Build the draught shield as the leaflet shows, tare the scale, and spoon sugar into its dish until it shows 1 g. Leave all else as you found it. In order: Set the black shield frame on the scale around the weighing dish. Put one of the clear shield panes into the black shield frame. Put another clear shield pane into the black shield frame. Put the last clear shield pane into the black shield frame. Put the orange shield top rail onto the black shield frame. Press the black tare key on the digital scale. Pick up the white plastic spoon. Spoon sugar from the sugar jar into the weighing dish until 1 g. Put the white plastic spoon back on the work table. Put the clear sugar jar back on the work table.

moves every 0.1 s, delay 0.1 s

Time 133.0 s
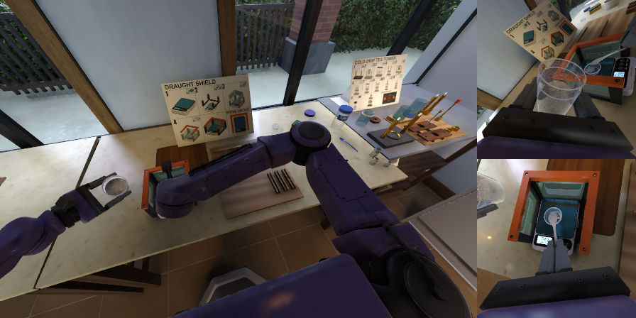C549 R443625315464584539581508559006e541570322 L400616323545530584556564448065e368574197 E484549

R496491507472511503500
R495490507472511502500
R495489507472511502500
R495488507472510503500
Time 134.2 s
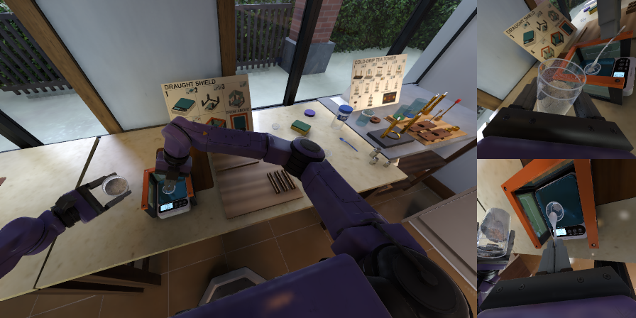C549 R439618320461590483590542514006e543584322 L400616323545530584556564448065e368574197 E484549

R504501495514492497500
R505500493519489496500
R506501492523487495500
R506500492525486494500
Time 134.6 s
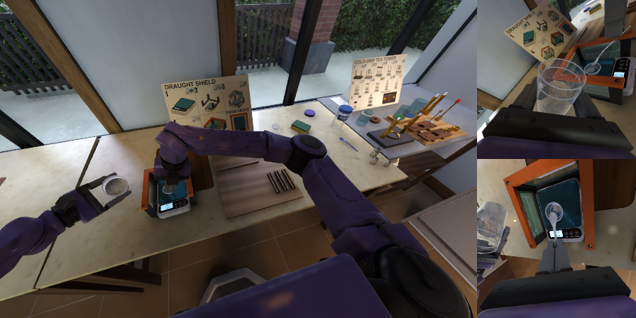C549 R441618318465594495589534529006e543580323 L400616323545530584556564448065e368574197 E484549

R506500492525486494500
R506500492525486494500
R506500493523487495500
R506499493521488495500
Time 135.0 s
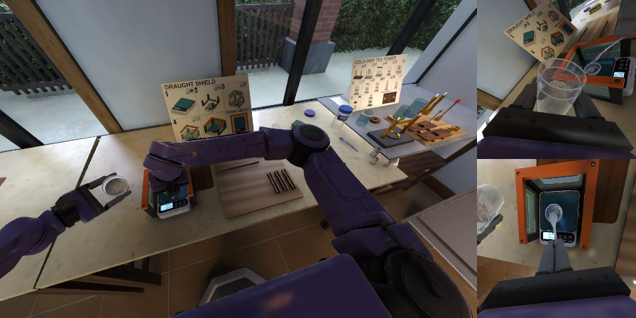C549 R443618315471594518584516552006e541571322 L400616323545530584556564448065e368574197 E484549

R504499494516491496500
R503499496512494497500
R501500498507497499500
R501500499
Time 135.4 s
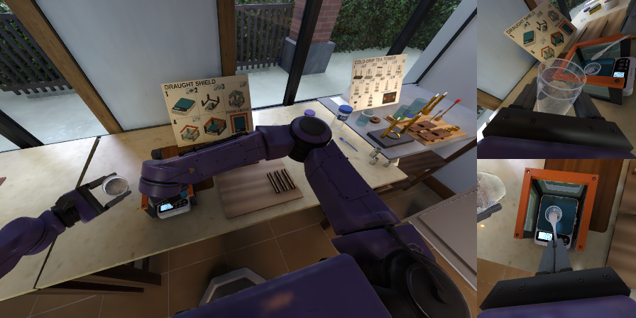C549 R444618314472590533578501562006e539565321 L400616323545530584556564448065e368574197 E484549

hold
hold
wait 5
R501496495502502501500 L498499508500497498500
R502492489505505503500 L495499517500495496500
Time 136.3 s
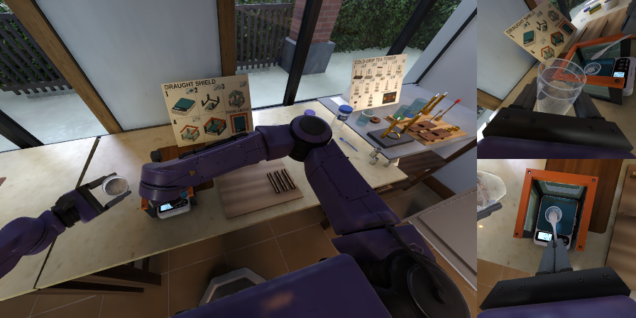C549 R444618313472590534578500562006e539564321 L400616323545530584556564448065e368574197 E484549

R505486484509508506500 L492499530499491493500
R511484485512512508500 L490499539499488490500
R526487501514514508500 L487499548498485488500
R541494522515516508500 L485500553498483487500
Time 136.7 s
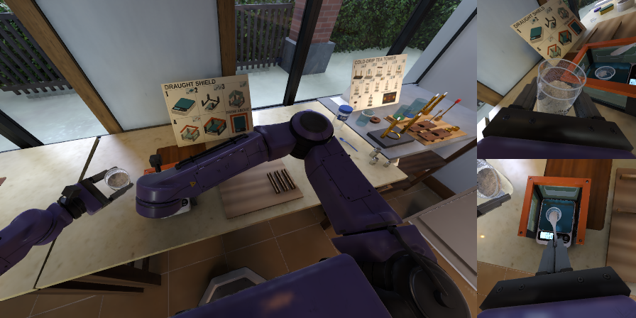C549 R446614309470584545583500556006e538560320 L397616331540527588565559452065e366576203 E484549

R551502539515516507500 L485500556498483487500
R552508545514514506500 L485499557498482486500
R542520539511511504500 L485499556498482486500
R529532530507508503500 L484499555497482486500e506505551
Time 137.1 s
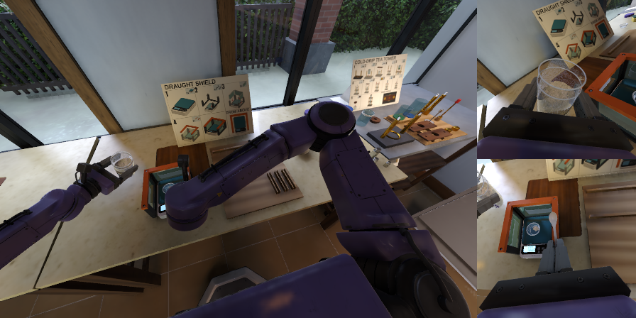C549 R460614319473572564592500540006e548556321 L392616350526524593582546465065e365581219 E484549

R515543520 L483500555497482486500e509502553
R506549513 L483500556498482486500e512499553
R501550508 L484501556498482486500e516501554
R500546506 L484500555498482486500
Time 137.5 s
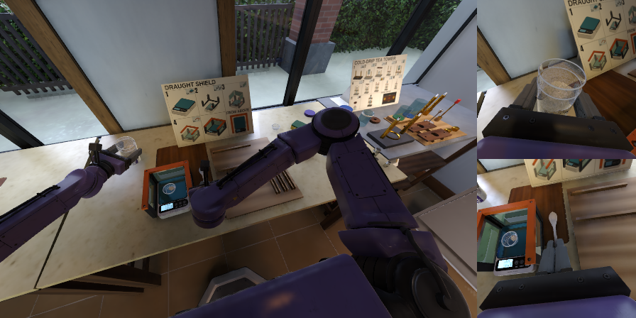C549 R468627328476567570594500533006e553562323 L386617370510525596594530482065e368583236 E484549

R499537503500500500500 L484500554498482486500
R499528502 L484500553498482486500
R500520501 L485501551497483487500
R501515500 L487504547498484488500
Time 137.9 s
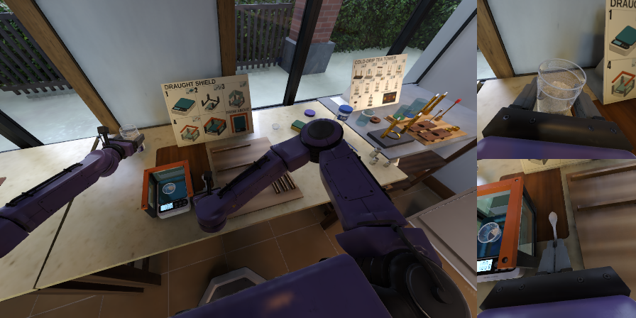C549 R467641330476567570594500533006e550569324 L381618389495527596599513502065e376583255 E484549

L491513534498488491500
R500503499 L495524520499492494500
L497527508
L498524503
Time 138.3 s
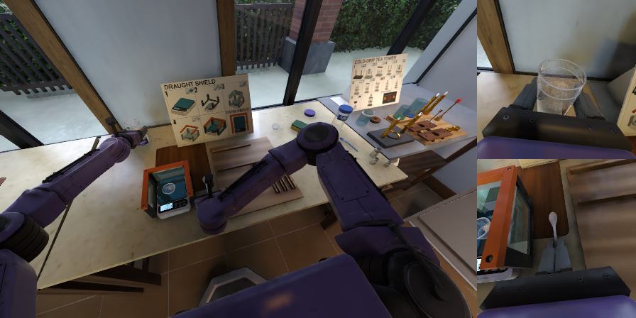C549 R467645330476567570594500533006e549571323 L377622402484531594599501517065e387584269 E484549

R500500500 L499518500
L500513499
L501507499
hold
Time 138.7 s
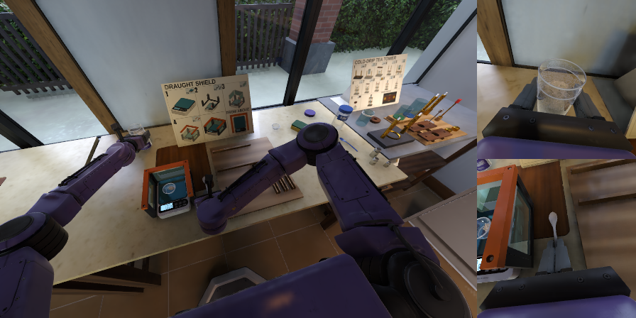C549 R467645330476567570594500533006e549572324 L377629403483531594598500518065e391590271 E484549

hold
hold
hold
hold
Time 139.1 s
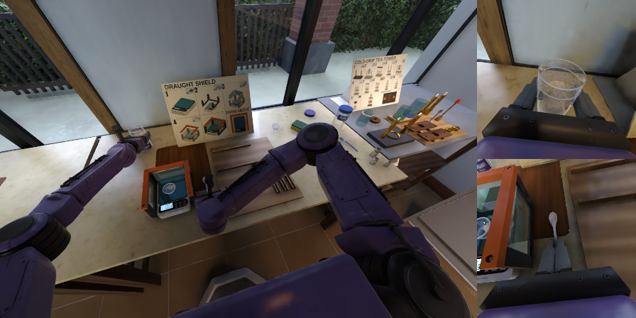C549 R467645330476567570594500533006e549572324 L377630403483531594598500518064e391591271 E484549

hold
L501498500
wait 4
R500500499500500500518 L500499500500500500529
hold
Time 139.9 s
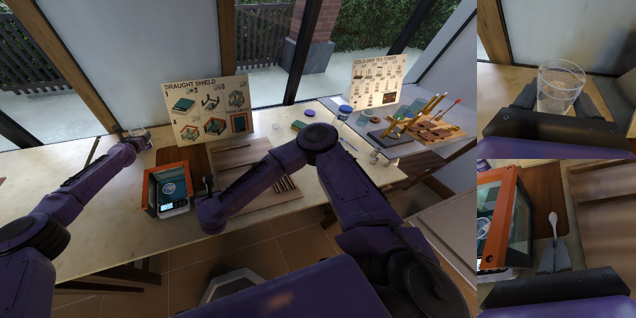C549 R467645330476567570594500533006e549572324 L377630403483531594598500518065e391590271 E484549

hold
hold
hold
hold
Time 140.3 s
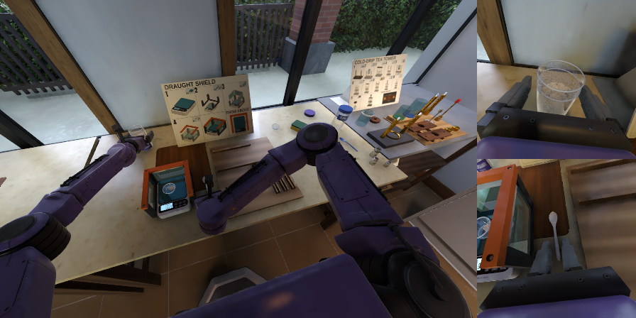C549 R467645330476567570594500533024e549572324 L377630403483531594598500518094e391590271 E484549

R501494498 L501499494
R503485495 L503495485
R504475491499500500500 L504491472
R504467488497500499500 L506486461
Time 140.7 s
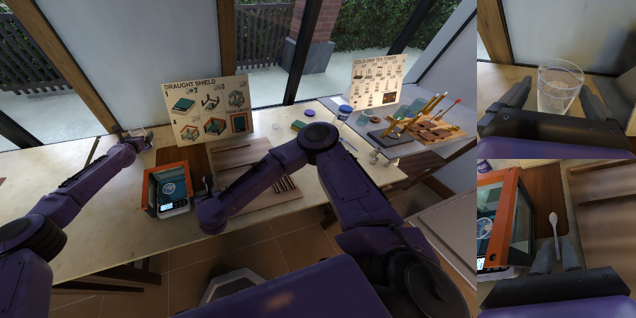C549 R468643329476567570594500533024e549570323 L377630402483531593598500518094e389590269 E484549

R504458487493500497500 L508481454
R504448488488500495500 L509476452
R504443488484500494500 L509471455
R504444490483500494500 L508465459
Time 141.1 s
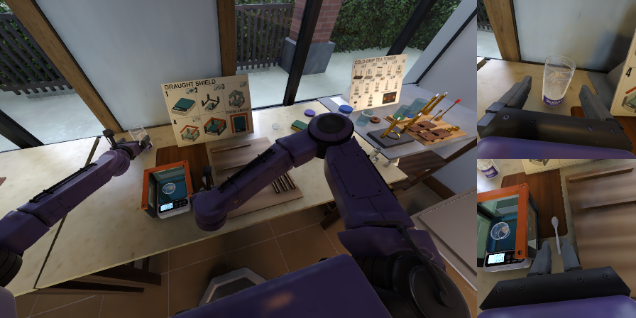C549 R469630325478573565594500533024e554563323 L380624387482531593598500518094e376587255 E484549

R503452491485500495500 L507465467
R502464493488500496500 L505471476
R501477495492500498500 L503481485
R501488498
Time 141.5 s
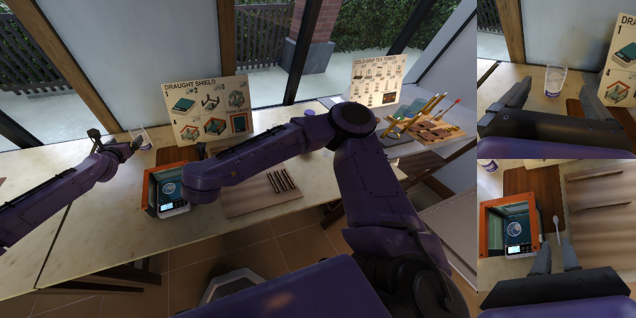C549 R470612322483584551594500533024e558556322 L382612375483531594598500518094e370580244 E484549

hold
R500499500
hold
hold
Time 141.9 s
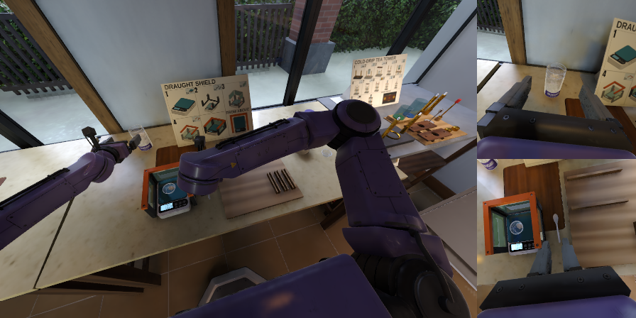C549 R470609321483586548594500533024e559555321 L382610373483531594598500518094e369579242 E484549

hold
hold
hold
hold
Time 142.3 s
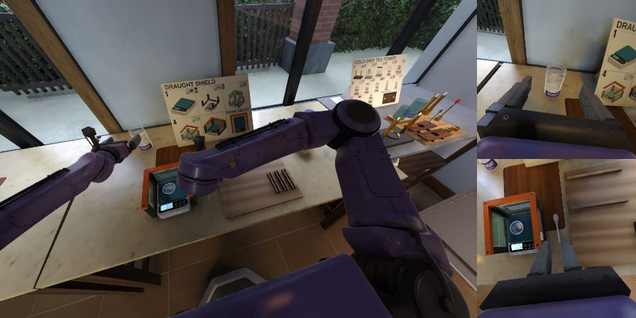C549 R470609321483586548594500533024e559555321 L382610373483531594598500518094e369579242 E484549

hold
hold
hold
hold
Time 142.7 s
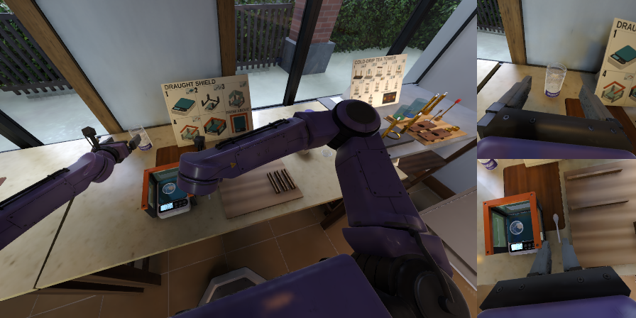C549 R470609321483586548594500533024e559555321 L382610373483531594598500518094e369579242 E484549

hold
hold
hold
hold
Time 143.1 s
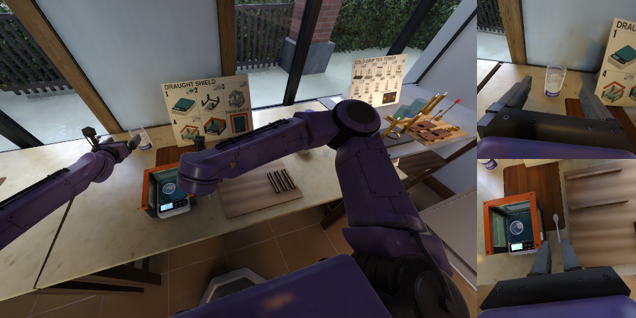C549 R470609321483586548594500533024e559555321 L382610373483531594598500518094e369579242 E484549

hold
hold
hold
hold
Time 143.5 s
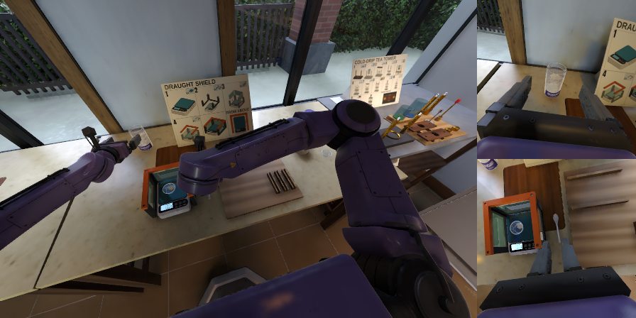C549 R470609321483586548594500533024e559555321 L382610373483531594598500518094e369579242 E484549

done
